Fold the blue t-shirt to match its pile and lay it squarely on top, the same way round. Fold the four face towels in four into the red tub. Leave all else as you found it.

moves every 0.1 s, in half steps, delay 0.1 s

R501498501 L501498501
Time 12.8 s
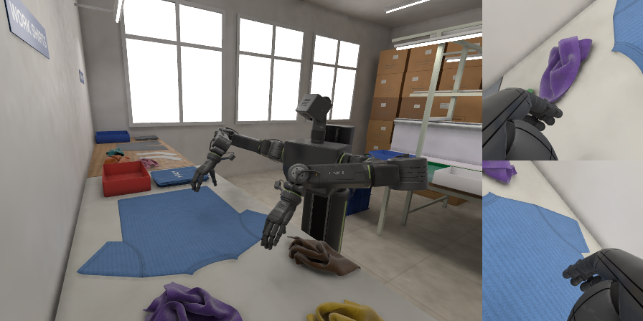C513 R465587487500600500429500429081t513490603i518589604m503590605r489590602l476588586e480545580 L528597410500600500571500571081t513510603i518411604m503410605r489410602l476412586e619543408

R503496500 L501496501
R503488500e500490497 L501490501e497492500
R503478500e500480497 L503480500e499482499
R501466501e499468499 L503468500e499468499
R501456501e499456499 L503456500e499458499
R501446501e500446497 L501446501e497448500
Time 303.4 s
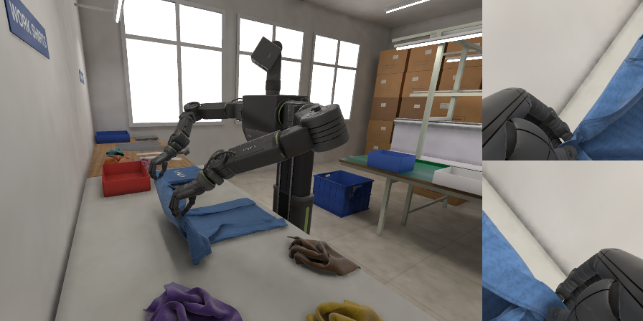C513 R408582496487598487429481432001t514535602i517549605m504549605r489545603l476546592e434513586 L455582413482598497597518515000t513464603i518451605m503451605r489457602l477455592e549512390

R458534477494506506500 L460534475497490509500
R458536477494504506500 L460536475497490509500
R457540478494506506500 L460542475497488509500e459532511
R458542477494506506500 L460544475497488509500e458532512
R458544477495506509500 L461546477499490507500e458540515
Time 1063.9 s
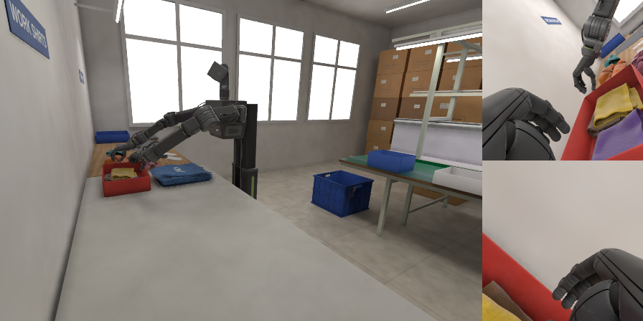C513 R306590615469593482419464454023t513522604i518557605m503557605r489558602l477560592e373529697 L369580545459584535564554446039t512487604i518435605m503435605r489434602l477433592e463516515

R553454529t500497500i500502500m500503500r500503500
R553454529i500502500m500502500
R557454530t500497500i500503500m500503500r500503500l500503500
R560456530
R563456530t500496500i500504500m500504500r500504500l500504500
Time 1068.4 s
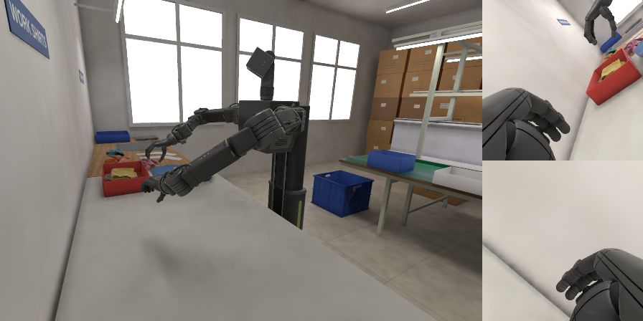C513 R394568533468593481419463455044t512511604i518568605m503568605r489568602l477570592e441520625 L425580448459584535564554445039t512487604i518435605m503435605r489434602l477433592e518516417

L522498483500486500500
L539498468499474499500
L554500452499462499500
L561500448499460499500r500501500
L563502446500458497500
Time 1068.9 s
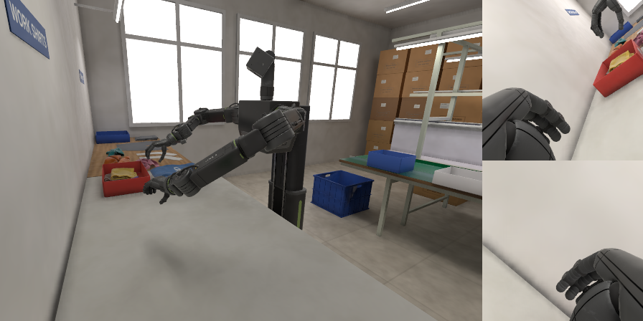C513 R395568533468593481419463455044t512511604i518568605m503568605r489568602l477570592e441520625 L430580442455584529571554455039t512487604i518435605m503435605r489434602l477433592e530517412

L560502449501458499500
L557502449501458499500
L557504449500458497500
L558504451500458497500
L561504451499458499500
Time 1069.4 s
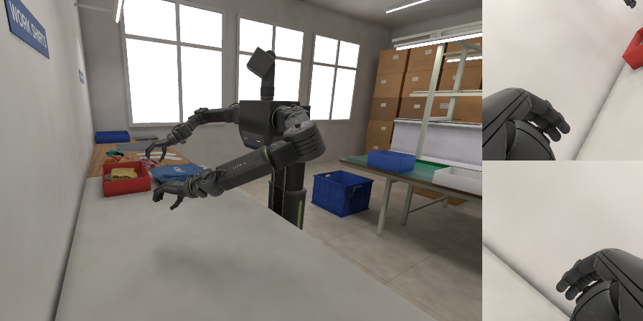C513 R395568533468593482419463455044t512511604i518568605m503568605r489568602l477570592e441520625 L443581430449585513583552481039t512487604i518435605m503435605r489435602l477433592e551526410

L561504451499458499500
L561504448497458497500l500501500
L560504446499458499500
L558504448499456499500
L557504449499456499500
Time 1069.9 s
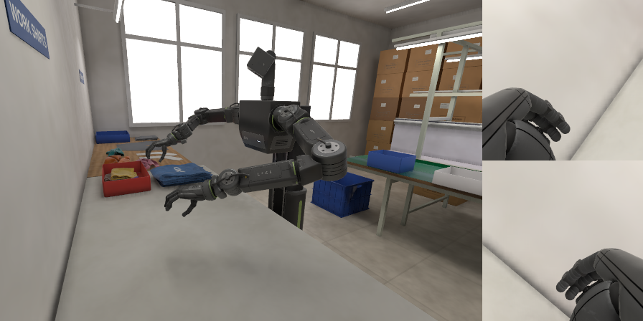C513 R395568533468593482419463455044t512511604i518568605m503568605r489568602l477570592e441520625 L454582420449586500586551503039t512487604i518435605m503435605r489435602l477433592e569538415

L557504452499456499500
L558506453499458501500
L560508455497456506500t500499500m500501500
L561510456497456509500
L563514458497456509500e540512522
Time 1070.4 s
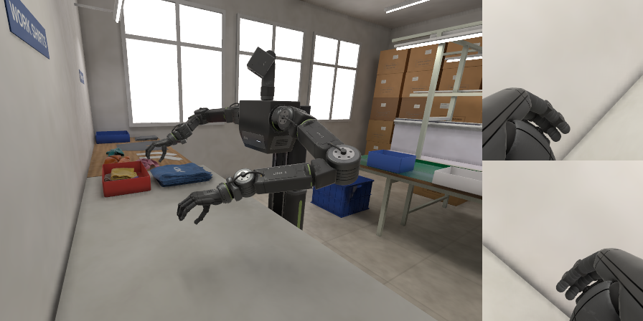C513 R395568533468593482419463455044t512511604i518568605m503568605r489568602l477570592e441520625 L467584409452586482580552531039t513486604i518435605m503435605r489435602l477433592e580541419

L564516459499456507500
L564520462499456507500
L564522462499456507500i500501500
L564524462497456509500
L564526462499456507500
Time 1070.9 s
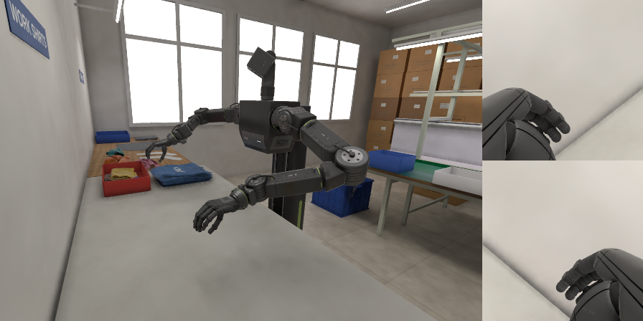C513 R395568533468593482419463455044t512511604i518568605m503568605r489568602l477570592e441520625 L478587401454583468566556551038t513486604i518436605m503436605r489435602l477433592e587543424

L564528462497456506500r500501500
L561530462497456506500
L559530459497456506500
L553530456499456507500e503544531
L549530455499456507500l500501500e496544530
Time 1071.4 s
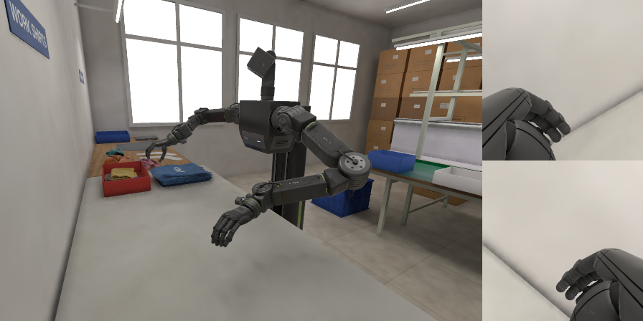C513 R395568533468593482419463455044t512511604i518568605m503568605r489568602l477570592e441520625 L491592392462580454545559567038t513486604i518436605m503436605r489436602l477433592e591551430

L546530452499456507500t500499500e489548529
L541530451499456507500e484550529
L537530450496462507500e482544524
L534530450494468506500
L533532448493474504500
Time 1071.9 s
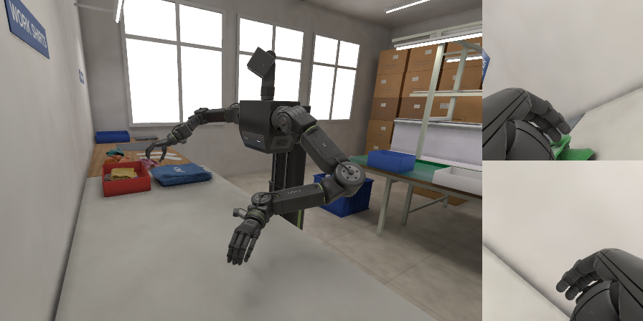C513 R395568533468593482419463455044t512511604i518568605m503568605r489568602l477570592e441520625 L500599381473578444520562576037t513485604i518436605m503436605r489436602l477434592e589559435

L531534447493476504500
L530536446493478504500i500501500m500501500
L527536446493478504500
L526536444492478503500
L524536443492476503500
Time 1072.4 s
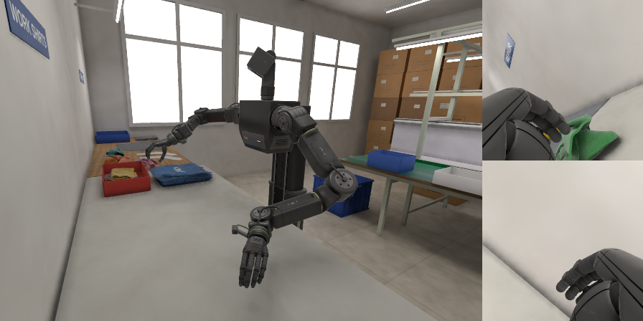C513 R395568533468593482419463455044t512511604i518568605m503568605r489568602l477570592e441520625 L506606369481575436506566575036t513485604i518437605m503437605r489436602l477434592e583566438

L521540443493476504500
L519538446493478504500e449526501
L513528463
L508514480
hold
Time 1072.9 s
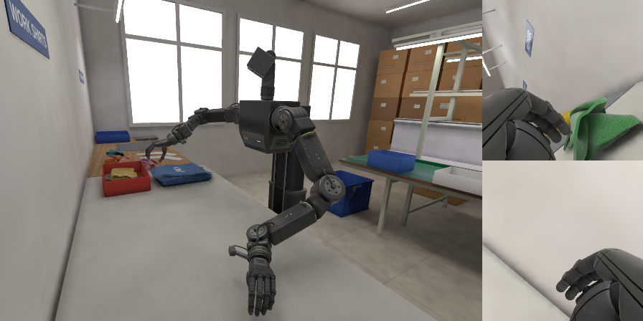C513 R395568533468593482419463455044t512511604i518568605m503568605r489568602l477570592e441520625 L510613358489571430494569572036t513485604i518437605m503437605r489436602l477434592e576570439

L503498500500498500500
L501498501
hold
hold
hold
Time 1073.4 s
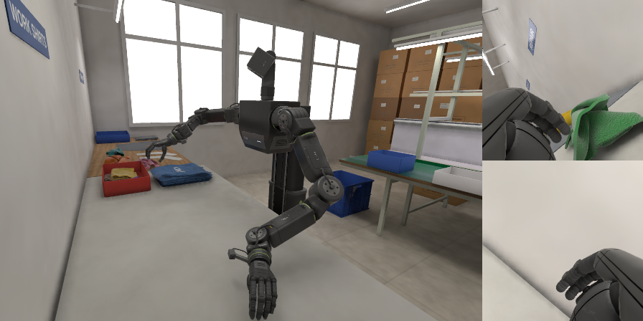C513 R395568533468593482419463455044t512511604i518568605m503568605r489568602l477570592e441520625 L510613358489571430493569572036t513485604i518437605m503437605r489436602l477434592e575570439

hold
L500500503
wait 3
L503502491500496508500r500501500l500501500
L505506483500490514500t500499500i500501500m500501500r500502500
L507508476500484520500t500495500i500503500
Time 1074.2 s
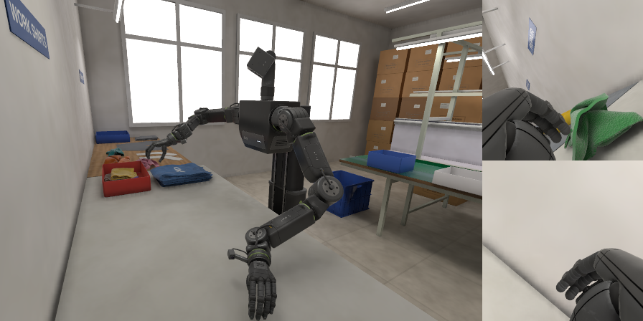C513 R395568533468593482419463455044t512511604i518568605m503568605r489568602l477570592e441520625 L510614358489571430491569572036t513485604i518437605m503437605r489436602l477435592e574571439

L507510473500482523500t500498500i500501500l500501500
L507510473500482523500t500495500i500503500m500502500
L507508473499482524500t500501500i500501500m500501500r500501500l500502500
L508508474500482523500t500501500i501500500m500501500
L508506474500484523500i500499500
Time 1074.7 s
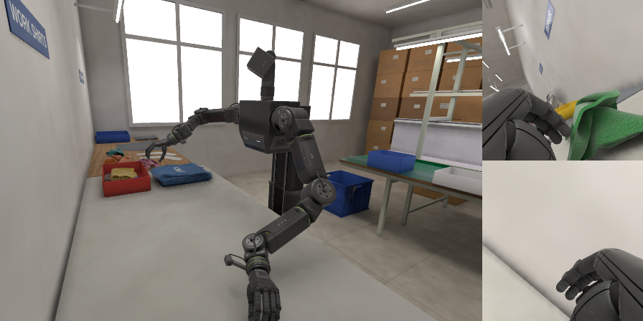C513 R395568533468593482419463455044t512511604i518568605m503568605r489568602l477570592e441520625 L511616351486569429470565569030t513482604i518440605m503439605r489438602l476437592e567574440

L508506474499486518500
L505506474499490513500
L505506474497494509500
L505506474499496507500t500499500
L505506477497496509500
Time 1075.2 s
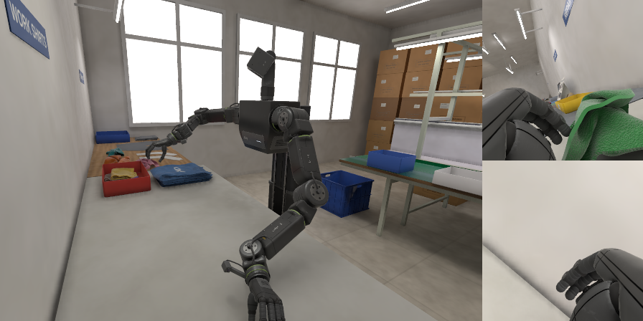C513 R395568533468593482419463455044t512511604i518568605m503568605r489568602l477570592e441520625 L512617346484567427459563567032t513483604i517439605m503439605r489438602l476437592e561574439

L505506477499494507500i500501500r500501500
L505504477496494507500
L504502479497494506500
L504500484
hold
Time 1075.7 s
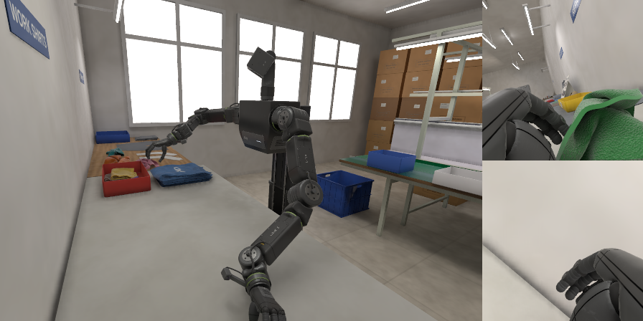C513 R395568533468593482419463455044t512511604i518568605m503568605r489568602l477570592e441520625 L512619341484565426453561564030t513482604i517440605m503439605r489439602l476437592e556573438

hold
hold
hold
L501500501i500501500r500504500l500504500
L500500503t500494499i500504499m500502499r500506500l500506500
Lt500498500i500502500m500502500r500502500l500502500
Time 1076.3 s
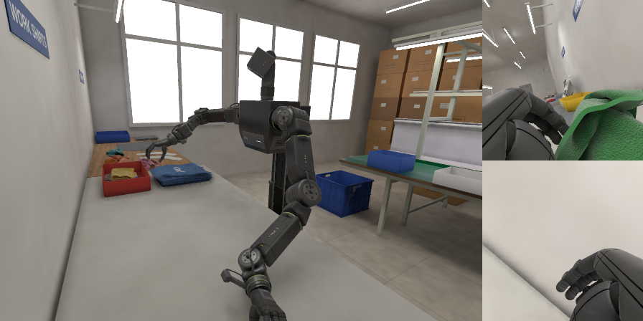C513 R395568533468593482419463455044t512511604i518568605m503568605r489568602l477570592e441520625 L512619341484565426453561564030t513482604i517440605m503439605r489441602l476439592e556573437

Lt500496500i500502500r500503500l501504500
L501498501t501490498i500506499m500503500r500502500
Lt500499500i500501500m500501500r500500501l501500500
Lt500495499i500503500m500502500r500503500l500503500
Lt499503501i500499501m500502500r500499500l500499500
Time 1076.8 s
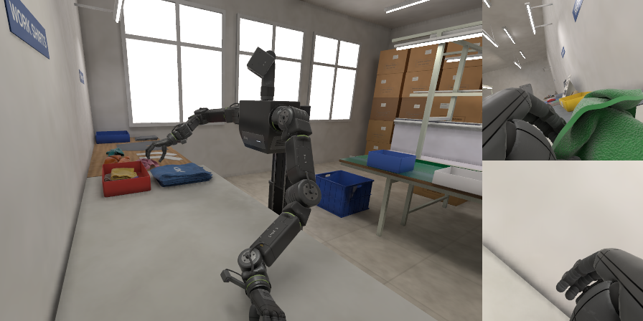C513 R395568533468593482419463455044t512511604i518568605m503568605r489568602l477570592e441520625 L512619341484565426453561564018t513474603i517445605m504442605r489445603l477444592e556573438

L500498503t500500501i500502500m500505500r500502499l500502500
Lt500499500m500501500r500503500l500503500
L499498504t501491498i500506499m500502500r500505500l500505500
Lt500499500i500501500r500502500l500502500
Lt500493498i500503499m500503499r500503500l500503500
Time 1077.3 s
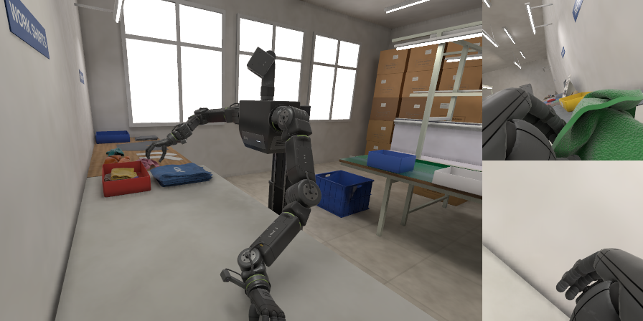C513 R395568533468593482419463455044t512511604i518568605m503568605r489568602l477570592e441520625 L512619341484565426453561564011t513470603i517449605m504445605r489449602l477448592e556573438

Lt501488496i500506498m500505498r500503500
Lt502484494i500509497m500506498l500503500
hold
L499500501t501489496r500502500l500502500
Li499508498m500502500
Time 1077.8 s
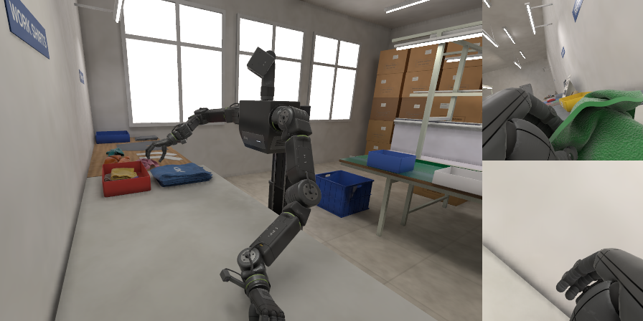C513 R395568533468593482419463455044t512511604i518568605m503568605r489568602l477570592e441520625 L512619341484565426453561564001t514465602i518451604m504451603r489452602l477450592e556573438

L499500504m500502500
Lt501488495i499510497m500503500r500502500l500502500
Lm500504499r500502500
Lt501487494l500502500
Li500510496
Lt501486494r500501500l500501500
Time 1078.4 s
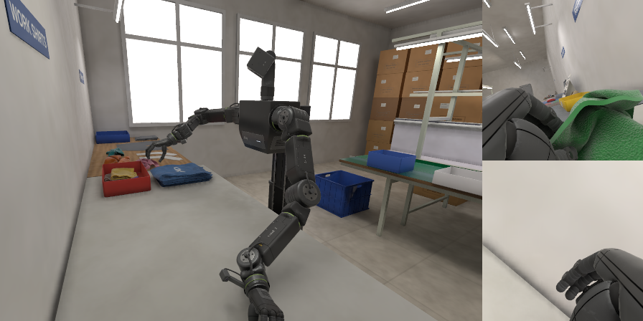C513 R395568533468593482419463455044t512511604i518568605m503568605r489568602l477570592e441520625 L511619342484565426453561564000t514464602i518451605m503452604r489456602l477454592e555574438

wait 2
Li499511496m500503499
R508504494501498499500 L503490503500502500500l500501500
R519514480504494496500 L506472506501504499500
R530524468507490490500 L509456508503506497500r500501500
R537530461508488489500 L509444511504508496500
R539530460510488487500 L506442514504510496500
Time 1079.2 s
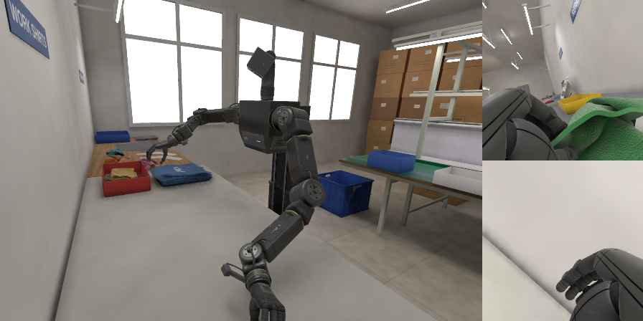C513 R398571529472595483420468450044t512511604i518568605m503568605r489568602l477570592e439521622 L512613343483566427456561566000t514464602i518451605m503453604r489456602l477455592e562573438

R537528458508488489500 L503442517504510496500e554482490
R537526458508488489500i500499500m500499500l500499500 L499444518504510496500
R537526461507488487500 L499444518504510496500m500503499
R537524461507488487500 L498446520504512496500
R536522462504490487500 L498446520504516496500
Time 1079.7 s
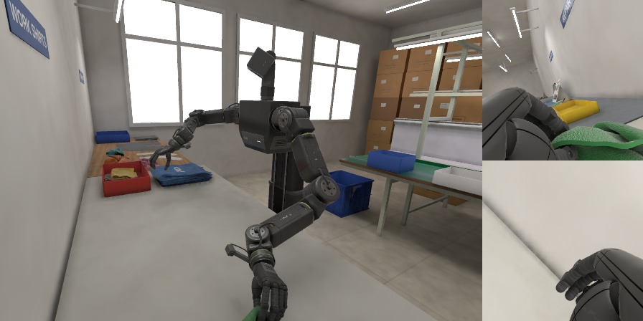C513 R407578519483598487422479441044t512511604i518567605m503567605r489568602l477569592e434523614 L512601346480569431463560571000t514464602i518451605m503453604r489457602l477455592e572569436

R535520464500492489500e484506465 L493446524504520493500m501503499
R536520465498494490500 L492444526505524491500
R536520465497496489500 L489444531505524491500t501486494
R535520467497496489500 L487444534505526491500e548452479
R535518467497496489500 L484444537504526490500e543450478
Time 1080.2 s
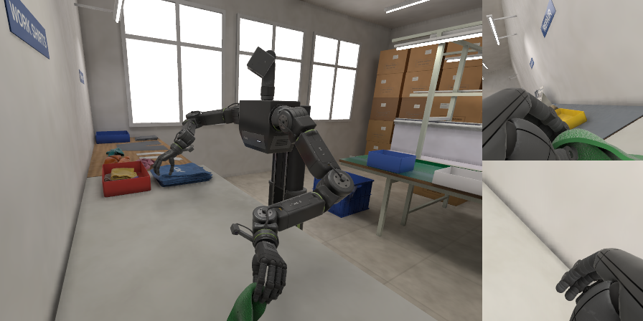C513 R413582513490599486423484438044t512511604i518567605m503567605r489568602l477569592e432525608 L510592351474573437477559577000t514464602i518451605m504453604r489457602l477455592e582562434

R535518467497496489500 L481444540504526490500e538448478
R535516470497496489500 L481446543504524490500e534450479
R533516468497494489500 L480448544505524491500e529450481
R533514468497494489500 L478450546505524491500e526448481
R535514467498494490500 L477452547505526491500e524448481
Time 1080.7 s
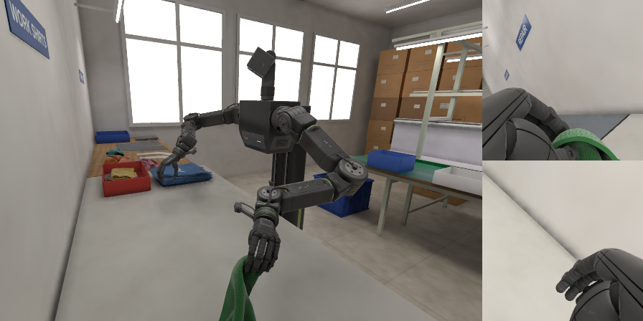C513 R421585505500599484424489436044t512511604i518567605m503567605r489568602l477569592e430528601 L505580361468577445497557582000t514464603i518451605m504453604r489457602l477455592e590551430

R536514468498496490500 L477454547505526491500e518448481
R535512470498496490500 L477458547505524491500e517450483
R536510468494498489500 L476460546504526490500
R535510470490502487500 L474464547501528490500
R536510468488506486500 L473464549500530492500
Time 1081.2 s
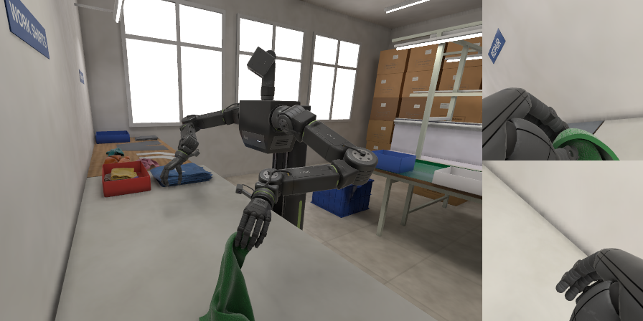C513 R428588498507598481424493435044t512511604i518567605m503567605r489568602l477569592e429531595 L500572370464581453516555582000t514464603i518451605m504454604r489457602l477455592e593541426

R536510468487510488500 L471466550500532492500
R539510468486510486500t500501500r500499500 L469468553500532492500t501485493
R539512468486510486500e502528474 L467470554500532492500e501464487
R539510468484510488500e504528476 L464470555500532492500
R538510470484512488500 L463472556500532492500
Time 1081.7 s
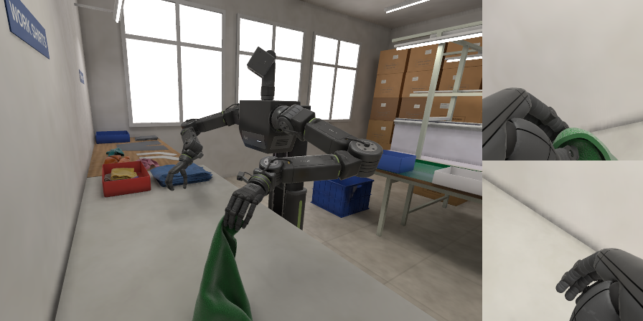C513 R436590490515594471419494441043t512512604i518567605m503567605r489567602l477569592e429537590 L493566381460583462537553576000t515464603i518451605m504454604r489457602l477455592e595535425

R538508470484512488500 L463472556498532490500
R538508470486512486500 L462472557497532492500
R539508468486510486500 L463474556498532493500i499512496
R538508470486510486500 L462474555500532492500
R538506470484510488500 L464474552500532492500m500503499l500501500
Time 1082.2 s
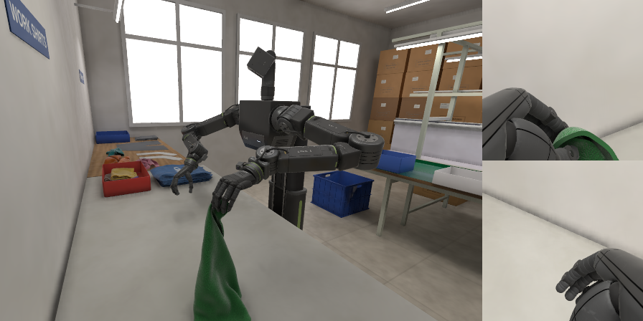C513 R444592483521589460414497448043t512512604i518567605m503567605r489567602l477569592e431544585 L485562392457585470556551565000t515465603i518452605m504454604r489457602l477455592e593529422

R538506470484510488500 L466474550500532492500r500501500
R538504470484510488500e514530474 L467476549500532492500
R538504470486510486500 L470476546500532492500t500484493m500503499
R538502470484514488500 L470476543498532493500
R538502470481520490500 L474478539497532494500
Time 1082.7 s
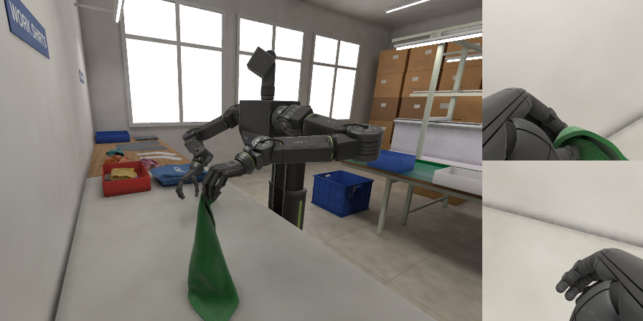C513 R451593476525582449410500456043t512512604i518567605m503567605r489567602l477569592e434551580 L478557401457588479572547550000t515465603i517451605m504455604r489458602l477456592e590522419

R538500472479526493500 L475476537497532497500
R538500472477528495500 L477478536497532497500
R538500472476530496500 L477476533497532497500
R538502472474530495500e545554465 L477478533497532497500
R538502472474530495500 L478478532497532497500l500501500
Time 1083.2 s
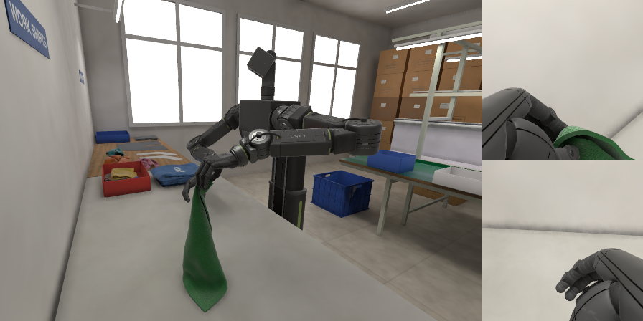C513 R458593470517573434404498473043t512512604i518567605m503567605r489567602l477569592e442562574 L474553407456589486582546534000t515465603i517451605m504455604r489458602l477456592e587518417

R538502472474528495500 L479480530497532497500
R538500472476528496500 L481480529497532497500i499512496
R536500471476530496500e573560467 L482482527497532497500
R536500471476530496500e587566470 L481480526497532497500
R536502471477530495500e598566472 L482482524497532497500t500483493m500503499r500501500
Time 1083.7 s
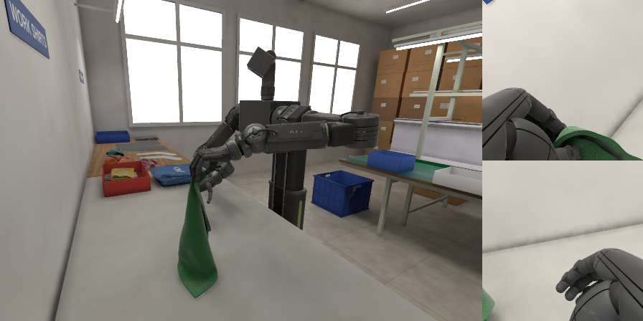C513 R465593463504560420400498493043t512512604i518567605m503567605r489567602l477569592e455574567 L469550413456590495588545513000t515465603i516452606m504455604r489458602l477457592e584513415

R531502477482524496500e586552477 L485484519497526497500i500513495
R520500488486516497500e556530485 L490488513
R510500496493508499500 L496494507500508500500t500483492r500501500l500501500
Lm500504498
L500498506
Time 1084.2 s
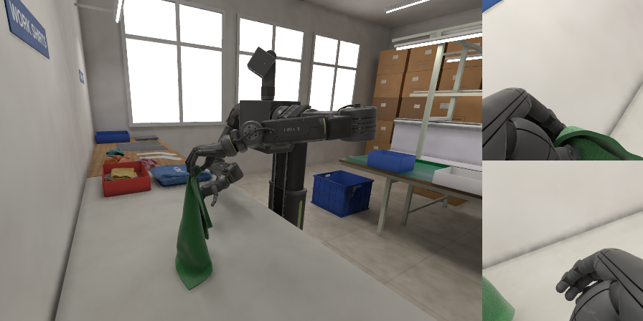C513 R468593459496553415400500504043t512512604i518567605m503567605r489567602l477569592e466580564 L467548415456590499590544502000t515465603i516451606m503455604r489459602l476457592e581509414

L502498504
R502498504
hold
hold
hold
hold
